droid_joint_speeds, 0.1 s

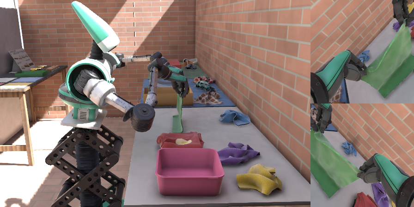R joints 65 25 -52 124 29 -93 49, 487 12 218, 24 9 -97, 91 32 26, 0, tips 18 40 125, 22 51 126, 5 46 125, -13 47 122, -28 49 109. L joints 78 86 -62 130 71 -50 30, 490 240 213, 23 -9 -97, -91 34 -25, 0, tips 14 -36 125, 22 -51 126, 2 -51 126, -13 -48 122, -28 -49 110. Torso joints 223. Base. Camera 348 -1543 600, 0 96 -27, 100 0 -2

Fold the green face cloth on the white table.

[-0.16, -0.07, 0.03, -0.28, -0.16, 0.25, -0.20, 1.00, 0.000, 0.000, 0.000, 0.000, 0.000, 0.000, 0.000, 0.000, 0.000, 0.000, 0.000, 0.000, 0.000, 0.000, 0.000, -0.10, -0.27, -0.09, -0.30, -0.19, 0.10, -0.05, 1.00, 0.000, 0.000, 0.000, 0.000, 0.000, 0.000, 0.000, 0.000, 0.000, 0.000, 0.000, 0.000, 0.000, 0.000, 0.000, -0.002, 0.000, 0.000, 0.00]
